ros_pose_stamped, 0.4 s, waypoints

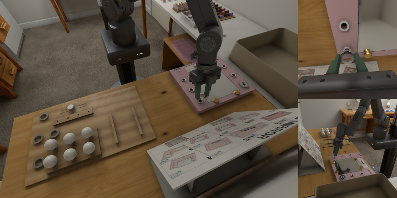R 594 196 74, 27 0 -96, -1 100 0, 36. Base. Camera 858 -136 553, -56 19 -81, 36 93 -3
pose: {position: {x: 0.5936, y: 0.1955, z: 0.0740}, orientation: {x: -0.006, y: 0.990, z: 0.000, w: 0.139}}
gripper: {position: 0.0359}
base: {forward: 0.0000, left: 0.0000, turn_left: 0.000}

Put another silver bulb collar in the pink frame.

pose: {position: {x: 0.5933, y: 0.1942, z: 0.0683}, orientation: {x: -0.006, y: 0.990, z: 0.000, w: 0.139}}
gripper: {position: 0.0003}
base: {forward: 0.0001, left: -0.0002, turn_left: 0.000}
